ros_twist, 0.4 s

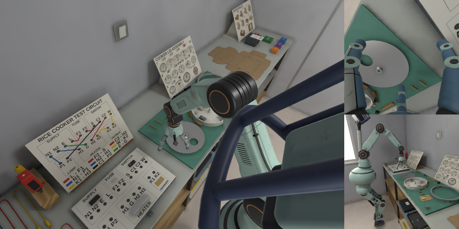R 441 -115 109, 0 0 -100, 97 24 0, 142, tips 0 -82 147, 70 41 146, -71 41 147. Base. Camera 106 368 967, 39 -54 -74, -79 -62 4

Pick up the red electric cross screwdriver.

twist: {linear: {x: 0.000, y: 0.000, z: 0.000}, angular: {x: 0.00, y: 0.00, z: 0.00}}
gripper: {position: 0.142}
thumb: {thumb_x: 0.000, thumb_y: 0.000, thumb_z: 0.000}
index: {index_x: 0.000, index_y: 0.000, index_z: 0.000}
middle: {middle_x: 0.000, middle_y: 0.000, middle_z: 0.000}
cmd_vel: {linear: {x: 0.000, y: 0.063}, angular: {z: 0.000}}
